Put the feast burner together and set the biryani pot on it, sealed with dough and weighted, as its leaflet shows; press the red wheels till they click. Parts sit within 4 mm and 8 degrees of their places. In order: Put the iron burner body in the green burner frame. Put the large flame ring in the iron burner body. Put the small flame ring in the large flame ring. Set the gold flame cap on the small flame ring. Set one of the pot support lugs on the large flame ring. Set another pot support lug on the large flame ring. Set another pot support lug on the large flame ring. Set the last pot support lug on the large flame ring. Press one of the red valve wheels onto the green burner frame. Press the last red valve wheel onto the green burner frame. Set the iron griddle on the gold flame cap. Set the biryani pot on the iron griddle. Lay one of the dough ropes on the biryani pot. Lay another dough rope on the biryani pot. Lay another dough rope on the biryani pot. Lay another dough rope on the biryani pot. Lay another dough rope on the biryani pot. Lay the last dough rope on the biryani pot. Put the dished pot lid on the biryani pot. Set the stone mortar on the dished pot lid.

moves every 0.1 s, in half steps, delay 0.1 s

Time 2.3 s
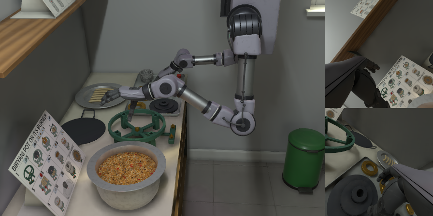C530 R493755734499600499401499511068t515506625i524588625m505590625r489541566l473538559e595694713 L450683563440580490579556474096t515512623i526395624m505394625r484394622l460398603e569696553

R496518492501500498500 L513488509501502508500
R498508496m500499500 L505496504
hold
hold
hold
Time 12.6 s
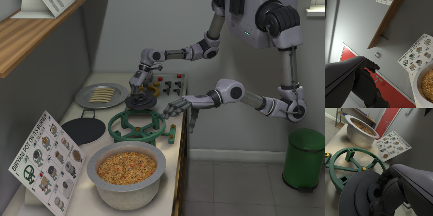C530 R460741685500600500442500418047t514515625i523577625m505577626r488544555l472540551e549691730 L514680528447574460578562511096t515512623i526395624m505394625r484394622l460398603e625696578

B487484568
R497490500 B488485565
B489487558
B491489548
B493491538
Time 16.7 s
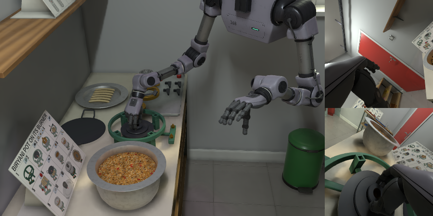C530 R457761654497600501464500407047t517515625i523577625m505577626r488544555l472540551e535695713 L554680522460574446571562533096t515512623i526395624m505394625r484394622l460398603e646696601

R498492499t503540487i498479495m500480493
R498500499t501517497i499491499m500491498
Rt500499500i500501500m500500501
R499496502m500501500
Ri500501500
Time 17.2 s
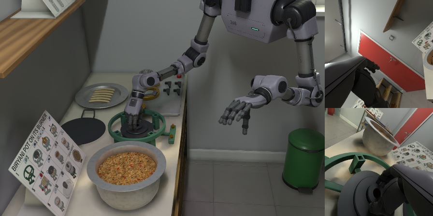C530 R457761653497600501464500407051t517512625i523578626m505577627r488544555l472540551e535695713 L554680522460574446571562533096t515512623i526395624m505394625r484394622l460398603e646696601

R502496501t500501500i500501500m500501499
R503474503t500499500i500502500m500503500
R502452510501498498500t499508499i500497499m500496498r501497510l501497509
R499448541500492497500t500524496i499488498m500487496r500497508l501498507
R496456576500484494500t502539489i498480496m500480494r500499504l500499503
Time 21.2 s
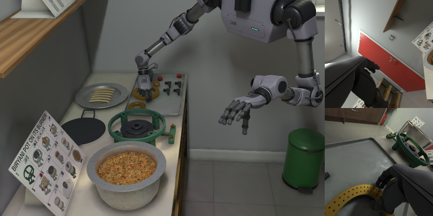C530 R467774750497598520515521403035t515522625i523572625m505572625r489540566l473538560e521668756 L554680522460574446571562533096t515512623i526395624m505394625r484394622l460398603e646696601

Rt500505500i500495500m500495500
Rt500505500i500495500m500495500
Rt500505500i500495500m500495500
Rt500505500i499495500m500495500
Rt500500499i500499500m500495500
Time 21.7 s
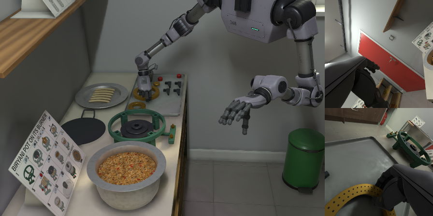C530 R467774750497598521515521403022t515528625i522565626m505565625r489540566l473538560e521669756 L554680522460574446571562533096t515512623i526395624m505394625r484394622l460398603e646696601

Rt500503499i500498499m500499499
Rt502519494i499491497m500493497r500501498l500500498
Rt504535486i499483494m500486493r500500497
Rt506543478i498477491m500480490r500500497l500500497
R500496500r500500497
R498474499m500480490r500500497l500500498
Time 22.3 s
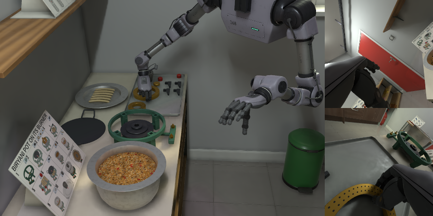C530 R467774750497598520515521403017t515531624i522563625m505563625r489540564l473538558e521669756 L554680522460574446571562533096t515512623i526395624m505394625r484394622l460398603e646696601

R495450493503502500500r500500497l500500498
R485438469506512500500r500500497l500500498
R476442438506526500500
R472448416506538500500t507543477r500501497l500501498
R471458407506544500500
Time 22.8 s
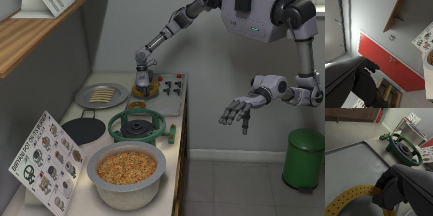C530 R464762741501597522502522403018t514530625i522562625m505562625r489540559l473538554e522658765 L554680522460574446571562533096t515512623i526395624m505394625r484394622l460398603e646696601

R469464400504548501500
R467466396503552503500r500501499l500501498
R469464395500558503500
R467462393497560503500
R466462392496564502500i498480492m500481491r500501499l500501499
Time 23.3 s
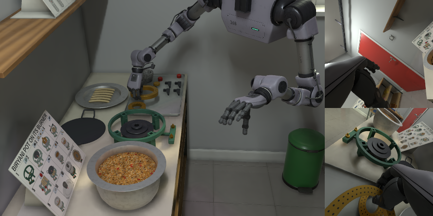C530 R457754716509597520461522411018t514530625i522562625m505562625r488542557l472539552e524665761 L554680522460574446571562533096t515512623i526395624m505394625r484394622l460398603e646696601

R463462390496566499500
R464468391498566499500
R464474388500568497500
R467482391501568496500
R465486389503568497500
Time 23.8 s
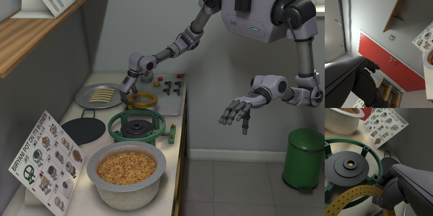C530 R448746686517598507417518448018t514530625i522562625m505562625r488543556l472540551e529685738 L554680522461574446571562533096t515512623i526395624m505394625r484394622l460398603e646696601

R467496391505566497500
R472506397507562495500
R479524419507548495500
R487540444505532497500
R494550474503516497500
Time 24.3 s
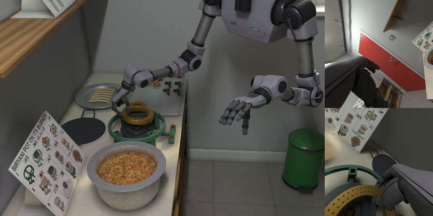C530 R440749657519598498402520505018t515530625i522562625m505562625r488543556l472540551e527694693 L554680522461574446571562533096t515512623i526395624m505394625r484394622l460398603e646696601

R498550490501506496500
R499534502
R499516502
hold
Rt508544477
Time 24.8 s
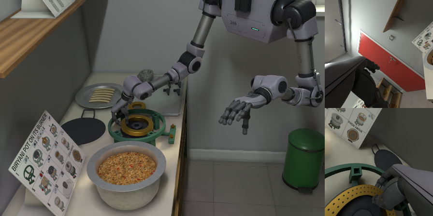C530 R440759655520598498403520510017t514530625i522562625m505562625r488543556l472540551e526693690 L554680522460574446571562533096t515512623i526395624m505394625r484394622l460398603e646696601

hold
hold
R500496500501500496500
hold
R498496499
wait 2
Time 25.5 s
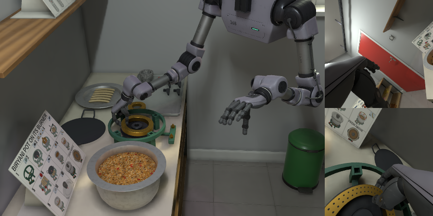C530 R440759655521598498403521510017t515530625i522562625m505562625r488543556l472540551e526693690 L554680522460574446571562533096t515512623i526395624m505394625r484394622l460398603e646696601

hold
R496496499
hold
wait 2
R496496499499500492500
R491500498500500484500
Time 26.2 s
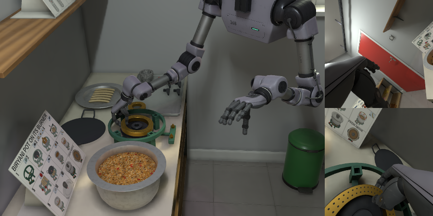C530 R440759655521598498403521510017t515530625i522562625m505562625r488543556l472540551e526693690 L554680522460574446571562533096t515512623i526395624m505394625r484394622l460398603e646696601

R490502497500500484500
R493504499
R497506500
R499506502
R498502499
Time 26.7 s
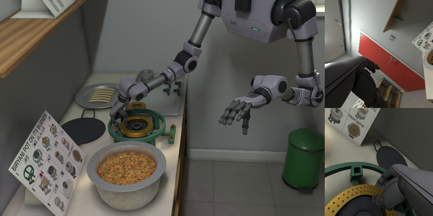C530 R439761655528596498404528510017t515530625i522563625m505562625r488543556l472540551e521691687 L554680522460574446571562533096t515512623i526395624m505394625r484394622l460398603e646696601

R498500499
hold
hold
R497494500t506538481i499482493m500484492
R497496500500500500500t502517495i499492498m500493498
R497496500t500499500i500501500m500500501
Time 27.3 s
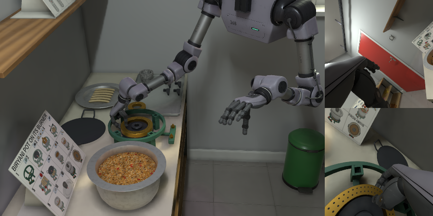C530 R439762655528596498404528510018t515530625i522563625m505562625r488543556l472540551e521691687 L554680522460574446571562533096t515512623i526395624m505394625r484394622l460398603e646696601

R500494500m500501500
hold
R500494500t500500499i500501500m500501499
R500476500t500499500i500502500m500502500
R500456506500504500500t500498500i500502500m500503500
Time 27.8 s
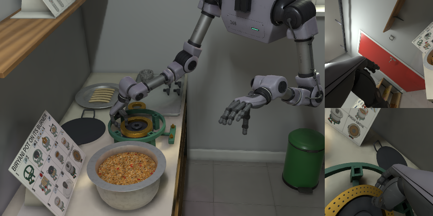C530 R438760655528596498404528510023t515528625i522565625m505564625r488543556l472540551e521691687 L554680522460574446571562533096t515512623i526395624m505394625r484394622l460398603e646696601

R505448531502514501500t500494500i501505500m500506500r500499503l500499502
R509452560503526503500t500493500i501508500m500508500r500498506l500499504
R514466588505540504500t500493500i501508500m500508500r500497507l500499504
R517480606506552505500t500496500i500504500m500504500r500499506l500499505
R519496613506556505500r500500504l500499504
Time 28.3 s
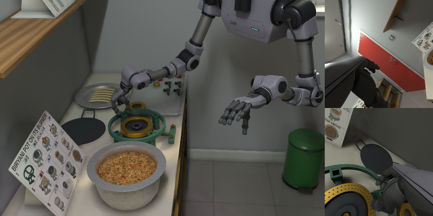C530 R441748670523597494409524534040t515520625i523575625m505574625r489540562l473539555e525693698 L554680522460574446571562533096t515512623i526395624m505394625r484394622l460398603e646696601

R519508613505556504500l500499504
R522516613507558504500r500500502
R525524613510560503500r500500501
R527530604509560505500t500501500
R528532603510562506500
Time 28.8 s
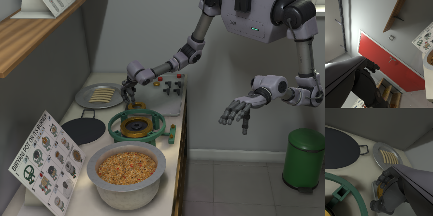C530 R447753703513599489444516582041t515519625i523575625m505575625r489540566l473538560e530692721 L554680522460574446571562533096t515512623i526395624m505394625r484394622l460398603e646696601

R529530598512562505500
R530530594513560506500
R528526584512554508500
R529524577512550508500
R522518561510540506500
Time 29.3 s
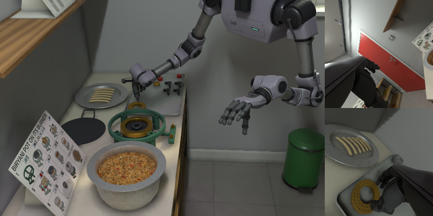C530 R454760726503600495490505599041t515519625i523575625m505575625r489540566l473538560e531690729 L554680522460574446571562533096t515512623i526395624m505394625r484394622l460398603e646696601

R516512543507530504500
R509508526504520501500
R504504514503510500500
hold
hold
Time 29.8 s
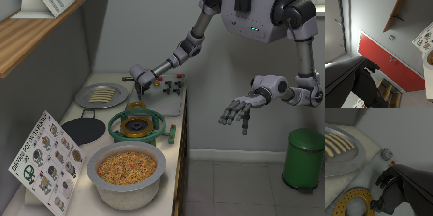C530 R457763735500600500511500599041t515519625i523575625m505575625r489540566l473538560e530689731 L554680522460574446571562533096t515512623i526395624m505394625r484394622l460398603e646696601

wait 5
R502500501
hold
hold
hold
R487520500
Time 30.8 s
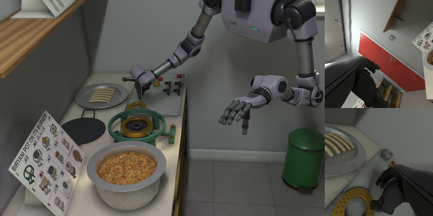C530 R458763735500600500510500599041t515519625i523575625m505575625r489540566l473538560e530689731 L554680522460574446571562533096t515512623i526395624m505394625r484394622l460398603e646696601

R476540501
R477544499500500503500
R487540500t500502500i500498500m500499500
R496530502t500506500i500495500m500495500
R497518500500500500500i499495500
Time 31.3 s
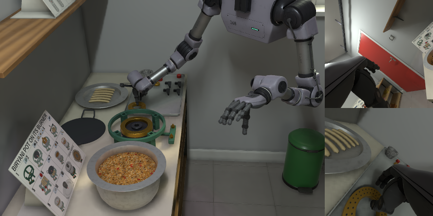C530 R453772735500600500511500599039t515521625i523574625m505574625r489540566l473538560e525690723 L554680522460574446571562533096t515512623i526395624m505394625r484394622l460398603e646696601

R498508499t500505500i499495500m500495500
Rt500505500i499494500m500495500
Rt500505500i499494500m500495500
Rt500505500i499494500m500495500
Rt500505500i499494500m500495500
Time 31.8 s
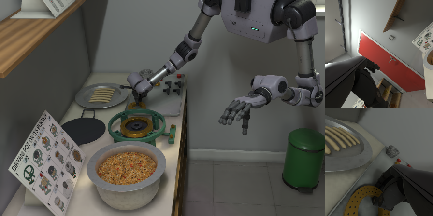C530 R453774735500600500511500599021t515529625i522565626m505565625r489540566l473538560e524690720 L554680522460574446571562533096t515512623i526395624m505394625r484394622l460398603e646696601

Rt500500499i500499499m500495500
Rt500500499i500500499m500498500
Rt502519494i499490497m500494497r500500499l500500499
R500500500t504535486i498481494m500487493r500500497l500500497
Rt506544477i498476490m500481489
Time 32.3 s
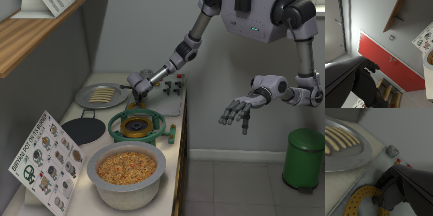C530 R453774735500600500511500599016t515531624i522562625m505562625r489540565l473538558e524690720 L554680522460574446571562533096t515512623i526395624m505394625r484394622l460398603e646696601

Ri498476490m500481490r500500497l500500498
Rr500500497l500500498
R500486500t507542478l500500498
R500462500r500500497l500500498
R498436487500496500500
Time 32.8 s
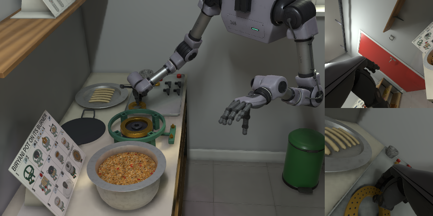C530 R453772735500600500511500599015t514532624i522561625m505561625r489540561l473538555e524690721 L554680522460574446571562533096t515512623i526395624m505394625r484394622l460398603e646696601

R493418465497490500500t507543477r500501497l500501498
R491418437496486499500
R490422413493480499500
R491436396493476499500r500501499l500501498
R493452384496474499500
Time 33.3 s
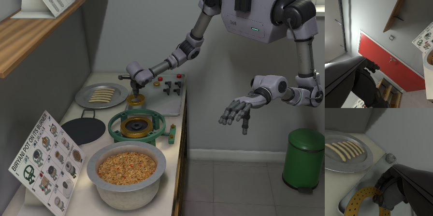C530 R452752719500600497498503600015t514532624i522561625m505561624r488541557l473539553e528690726 L554680522460574446571562533096t515512623i526395624m505394625r484394622l460398603e646696601

R497470377499474502500
R500482374500476503500t508543477r500501499l500501499
R503490376502476501500
R504494375503476500500
R504500378503478500500
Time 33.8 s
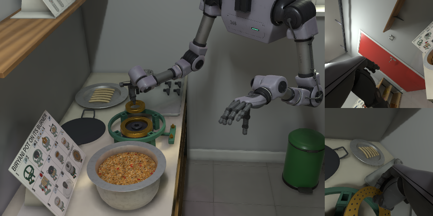C530 R452746686500600498474502597015t514532624i522561625m505561624r488543556l472540551e531696701 L554680522461574446571562533096t515512623i526395624m505394625r484394622l460398603e646696601

R505508389502478501500
R506520413500482500500
R503536450500490500500
R500536479499496502500
R500524494
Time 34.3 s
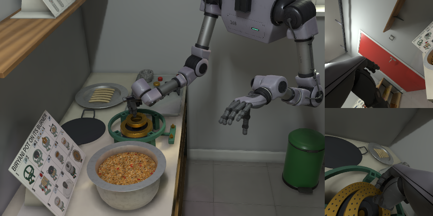C530 R453753663500600501460499592015t514532624i522561625m505561624r488543556l472540551e534694679 L554680522460574446571562533096t515512623i526395624m505394625r484394622l460398603e646696601

R500508500
hold
R499498502
R499498502498500499500
hold
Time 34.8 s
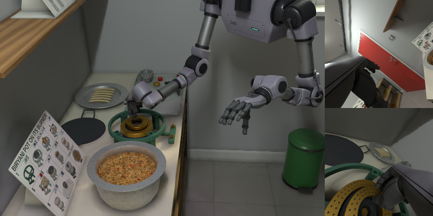C530 R453754663499600500460499592015t514532624i522561625m505561624r488543556l472540551e534694679 L554680522460574446571562533096t515512623i526395624m505394625r484394622l460398603e646696601

hold
R497500500494500500500
R496502502487500500500
R497504503487500500500
R499506502
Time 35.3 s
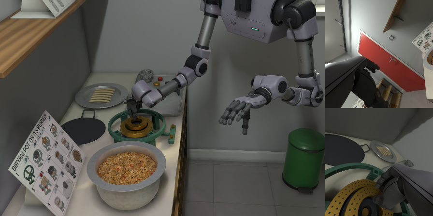C530 R452755663499600494460505591015t514532624i522561625m505561624r488543556l472540551e534694682 L554680522460574446571562533096t515512623i526395624m505394625r484394622l460398603e646696601

R501508498t509543477i498476489m500482491
R500510497
R498510499
R500506500
R500502500
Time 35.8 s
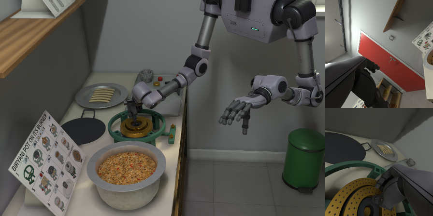C530 R452758663499600494460505591015t515531624i522561625m505561624r488543556l472540551e534694682 L554680522460574446571562533096t515512623i526395624m505394625r484394622l460398603e646696601

hold
hold
Rt505528489i499485494m500490495
R498496499t501505499i500497499m500498499
Rt500499500i500501500m500501500
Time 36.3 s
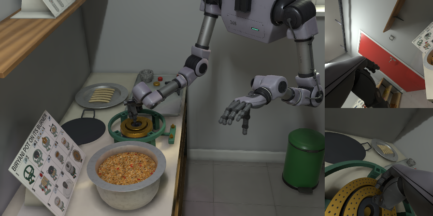C530 R452758663499600494460505591016t515530625i522561625m505561624r488543556l472540551e534694682 L554680522460574446571562533096t515512623i526395624m505394625r484394622l460398603e646696601

hold
R500496500i500501500m500501500
R500494500t500500499i500501500
R500476503t500496500i500504500m500505501r500499503l500499503
R501454508t500498500i500503500m500504501r500498506l500499504
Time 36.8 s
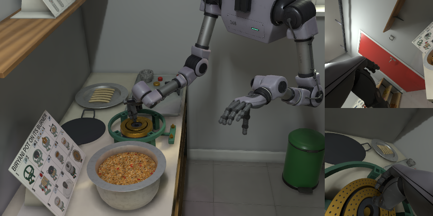C530 R452755663499600493460506591020t515529624i522564625m505564625r488543556l472540551e534694682 L554680522460574446571562533096t515512623i526395624m505394625r484394622l460398603e646696601

R507452538500506500500t500496500i501505500m500507500r500497507l500499504
R514462573501514498500t500494500i501507500m500508500r500499505l500499505
R520484601501516498500t500491500i501510500m500510500r500500504
R521502615501518498500t500490500i501511500m500511500r500500503l500499504
R524512620501520498500t500489500i501511500m500511500
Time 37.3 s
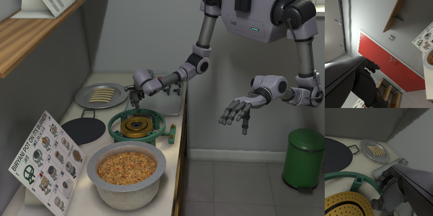C530 R456747680499600493469506595040t515520624i523574625m505575625r489540565l473539558e537697694 L554680522460574446571562533096t515512623i526395624m505394625r484394622l460398603e646696601

R525516619501520498500t500492500l500499501
R524518617504520498500m500503500
R524520617504520498500
R525520616503518497500m500499500
R527520620503518497500
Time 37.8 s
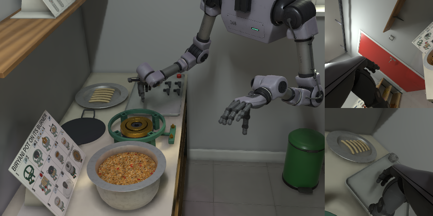C530 R463753716500600496489504599058t515511624i524583625m505584625r489540566l473537559e540693729 L554680522460574446571562533096t515512623i526395624m505394625r484394622l460398603e646696601

R527520617504520498500
R525520616504520498500
R528520615503520497500
R529518617501520498500
R530516620503520500500
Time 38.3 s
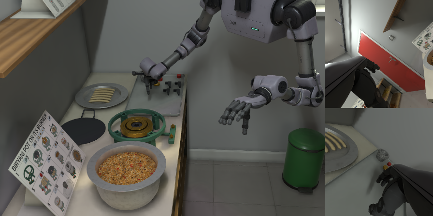C530 R470758745501600498506502600058t515511624i524583625m505583625r489540566l473537559e539682749 L554680522460574446571562533096t515512623i526395624m505394625r484394622l460398603e646696601

R530514620504520498500
R531512618501520498500
R531512615500522500500
R532510614500522500500
R530506601500518500500
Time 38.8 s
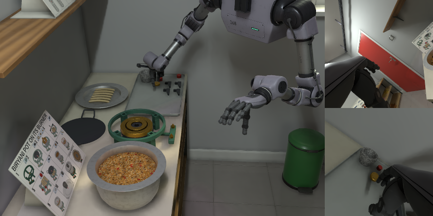C530 R479762777501600499526500597058t515511624i524583625m505583625r489540566l473537559e537666765 L554680522460574446571562533096t515512623i526395624m505394625r484394622l460398603e646696601

R525504582502514501500
R519502561502512501500
R513502534
R506500515
R502500504
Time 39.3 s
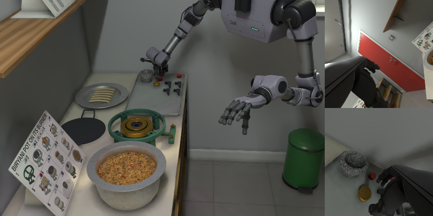C530 R484763794500600499536501593058t515511624i524583625m505583625r489540566l473537559e536659770 L554680522460574446571562533096t515512623i526395624m505394625r484394622l460398603e646696601

R500500500500502500500
R500500500
hold
hold
R485518506
R473538511503498500500
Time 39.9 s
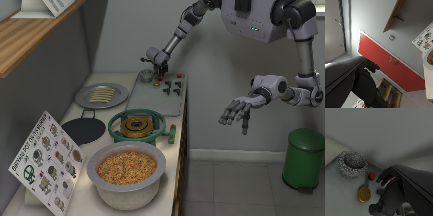C530 R484763795500600500536500593058t515511624i524583625m505583625r489540566l473537559e536661768 L554680522460574446571562533096t515512623i526395624m505394625r484394622l460398603e646696601

R478544505
R487540502t500502500i500498500m500498500
R495530503t500505500i500495500m500495500
R498520499
Rt500505500i500495500m500495500
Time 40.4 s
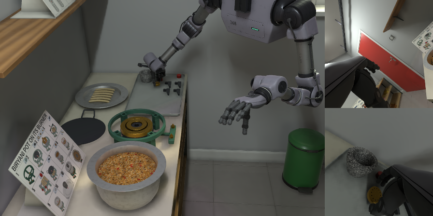C530 R480772797500600500536500593054t515513624i524581625m505581625r489540566l473537559e533673758 L554680522460574446571562533096t515512623i526395624m505394625r484394622l460398603e646696601

Rt500504500i500495500m500495500
R502500501t500504500i500495500m500495500
Rt500504500i500495500m500495500
Rt500504500i500495500m500495500
Rt500499500i500500499m500498500
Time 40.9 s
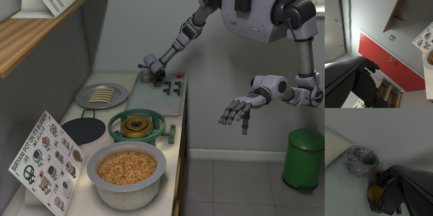C530 R480774796500600501536499593040t515518624i523573625m505573625r489540566l473537559e533674757 L554680522460574446571562533096t515512623i526395624m505394625r484394622l460398603e646696601

Rt502516497i499493499m500494498r500500499l500500499
Rt503533490i499485496m500486495r500500497l500500498
Rt505544482i498478494m500480492l500500497
Rr500500497
Rt505542483i498476493m500478491r500500497l500500498
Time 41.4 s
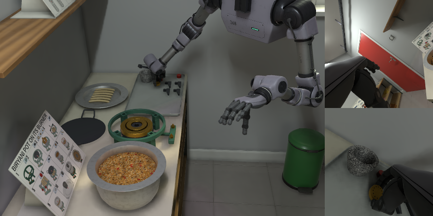C530 R480774796500600501536499593035t515522624i523572625m505572625r489540563l473537557e533674757 L554680522460574446571562533096t515512623i526395624m505394625r484394622l460398603e646696601

Rl500500498
R499486502r500500497l500500498
R497462500
R491446479500492500500t506543482r500501497l500501498
R483446446498476499500
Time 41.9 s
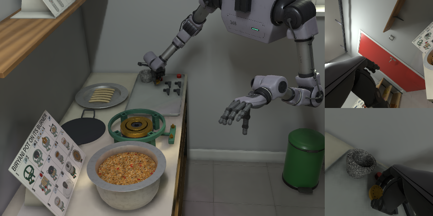C530 R479767795500600501534499594035t514522624i523572625m505571625r489540558l473538554e535667763 L554680522460574446571562533096t515512623i526395624m505394625r484394622l460398603e646696601

R476456411500462497500
R470472390500452497500r500501499l500501498
R467484378498448499500
R469488376497448500500
R472488379497450500500r500501499l500501499
